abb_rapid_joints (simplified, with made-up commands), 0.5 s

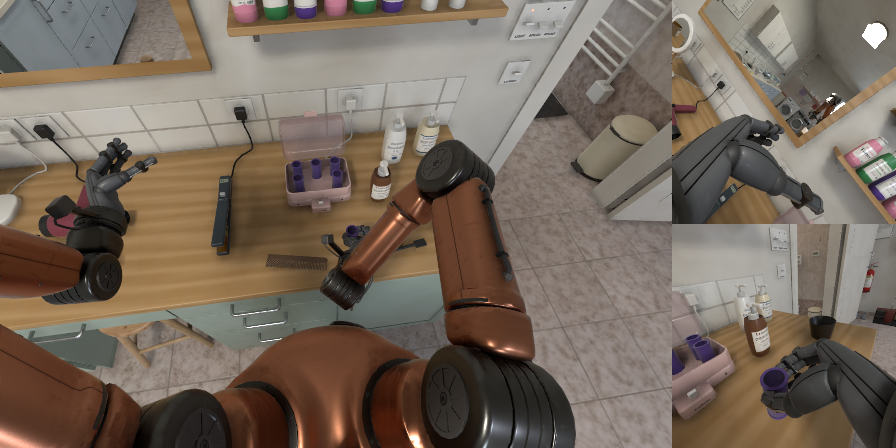R joints 15 81 19 127 28 -104 42, 442 -110 112, 77 22 -60, 28 -96 0, 27, tips 13 20 104, 18 59 105, 3 59 105, -10 53 102. L joints 8 19 -26 143 -37 -78 100, 465 276 437, 76 -64 13, -65 -74 15, 81, tips 13 10 103, 18 -89 104, 3 -89 105, -11 -90 102. Torso joints 287. Camera 48 -9 821, 52 -7 -85, -14 -99 0
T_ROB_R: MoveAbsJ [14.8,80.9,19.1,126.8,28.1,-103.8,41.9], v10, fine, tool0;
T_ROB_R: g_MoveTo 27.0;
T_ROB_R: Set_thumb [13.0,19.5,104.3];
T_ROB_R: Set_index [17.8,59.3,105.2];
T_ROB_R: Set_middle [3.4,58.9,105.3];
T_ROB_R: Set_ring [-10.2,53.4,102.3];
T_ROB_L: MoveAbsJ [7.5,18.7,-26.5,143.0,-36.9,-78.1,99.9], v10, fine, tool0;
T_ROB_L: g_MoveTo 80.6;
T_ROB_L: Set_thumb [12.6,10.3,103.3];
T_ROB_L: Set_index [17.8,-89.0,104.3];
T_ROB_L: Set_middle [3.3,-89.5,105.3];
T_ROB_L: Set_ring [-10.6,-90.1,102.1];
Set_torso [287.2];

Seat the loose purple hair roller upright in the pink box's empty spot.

T_ROB_R: MoveAbsJ [9.1,79.5,30.4,104.0,42.7,-95.6,27.4], v300, fine, tool0;
T_ROB_R: g_MoveTo 12.4;
T_ROB_R: Set_thumb [14.1,31.6,101.6];
T_ROB_R: Set_index [17.5,51.6,103.2];
T_ROB_R: Set_middle [3.5,54.5,103.7];
T_ROB_R: Set_ring [-10.2,53.2,102.2];
T_ROB_L: MoveAbsJ [7.4,18.9,-26.6,143.0,-36.9,-78.3,99.9], v10, fine, tool0;
